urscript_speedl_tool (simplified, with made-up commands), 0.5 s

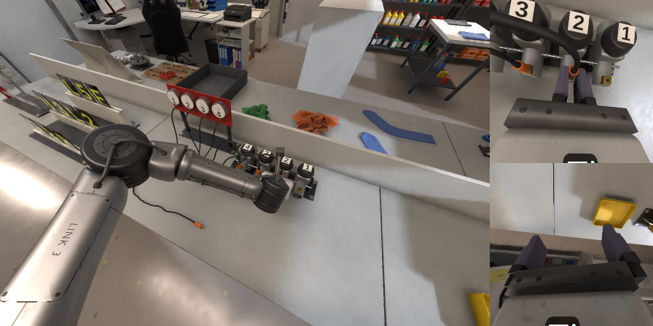R 526 270 66, 0 100 0, 99 0 -11, 94. L 119 483 307, 32 67 67, 90 0 -43, 13. Head 7 52. Camera 1410, 0 79 62, 100 0 0

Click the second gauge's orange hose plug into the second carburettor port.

right: speedl(in_tool([0.000, 0.000, 0.000, 0.00, 0.00, 0.00]), a=5)
right: rq_move(0)
left: speedl(in_tool([-0.024, 0.000, 0.015, 0.00, 0.00, 0.00]), a=5)
left: rq_move(255)
set_head([0.00, 0.00])
